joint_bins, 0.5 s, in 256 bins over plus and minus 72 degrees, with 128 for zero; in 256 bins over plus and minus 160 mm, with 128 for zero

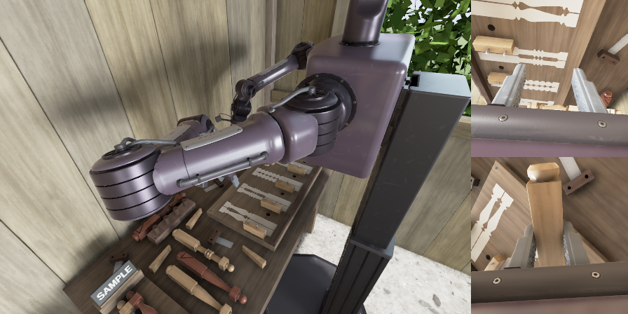R joints 81 41 -103 99 -50 5 -75, 466 -53 963, 0 45 -89, 67 -67 -34, 29. L joints 87 61 -106 127 -55 -2 64, 357 120 999, 0 -39 -92, 100 2 -1, 54. Torso joints 848. Base. Camera -32 596 1546, 48 -65 -59, -83 -56 -6

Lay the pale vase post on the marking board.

112 140 142 141 144 132 185 0 120 126 136 122 143 139 205 124 126 128 128 128
